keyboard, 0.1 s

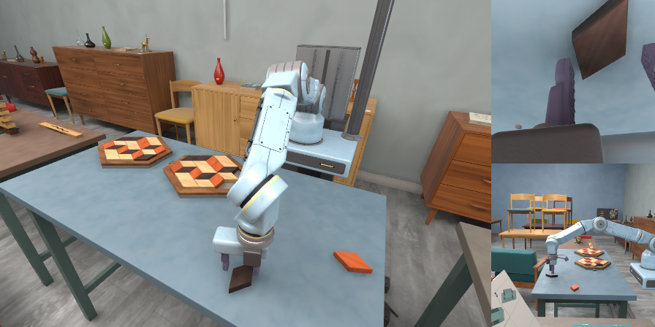R 24 427 327, 0 100 0, -99 0 15, 52. Base. Camera 469, 1 49 87, 100 -2 0

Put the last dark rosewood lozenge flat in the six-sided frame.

> f4
